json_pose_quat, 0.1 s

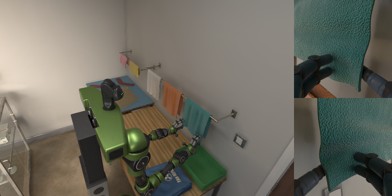R 704 -97 346, 79 16 60, -61 0 80, 34, tips 0 -26 145, 12 25 147, -12 25 147. L 702 109 354, 79 -15 60, 61 0 -80, 33, tips 0 26 145, 12 -25 146, -12 -25 146. Base. Camera -163 -762 1349, 41 73 -54, 88 -48 3
{"right": {"position": [0.704, -0.097, 0.346], "rotation": [0.606, 0.263, 0.363, 0.657], "gripper": 0.034, "thumb": [0.000, -0.026, 0.145], "index": [0.012, 0.025, 0.147], "middle": [-0.012, 0.025, 0.147]}, "left": {"position": [0.702, 0.109, 0.354], "rotation": [0.608, -0.264, 0.362, -0.656], "gripper": 0.033, "thumb": [0.000, 0.026, 0.145], "index": [0.012, -0.025, 0.146], "middle": [-0.012, -0.025, 0.146]}, "base": [0.000, 0.000, 0.000]}

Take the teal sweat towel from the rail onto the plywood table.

{"right": {"position": [0.691, -0.096, 0.355], "rotation": [0.599, 0.274, 0.375, 0.652]}, "left": {"position": [0.689, 0.108, 0.363], "rotation": [0.601, -0.276, 0.372, -0.652], "gripper": 0.034, "middle": [-0.012, -0.025, 0.147]}}
